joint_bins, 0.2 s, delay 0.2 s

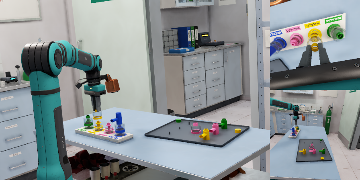R joints -30 -4 107 0 77 34, 541 272 132, 0 0 -100, 8 100 0, 19. Camera -708 -1081 530, 74 65 -17, 64 -76 -8

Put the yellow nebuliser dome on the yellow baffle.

128 129 134 128 121 128 34
